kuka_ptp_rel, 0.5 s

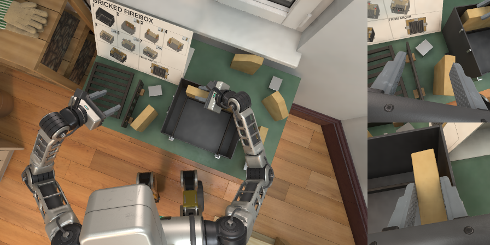R joints 30 32 -18 95 -113 80 -47, 523 -178 159, 34 58 -74, 91 -39 10, 32. L joints 46 39 -23 117 -110 90 0, 478 140 322, 45 -53 -72, -76 -64 0, 60. Torso joints 393. Base. Camera 307 -111 1184, 10 0 -100, -5 -100 -1

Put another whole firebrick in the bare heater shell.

R: PTP_REL {A1 1.32, A2 0.30, A3 -0.08, A4 0.43, A5 0.49, A6 1.26, A7 1.25}
R: GRIP(46.8)
L: PTP_REL {A1 -4.23, A2 -2.03, A3 -6.43, A4 5.81, A5 -8.78, A6 -0.63, A7 7.61}
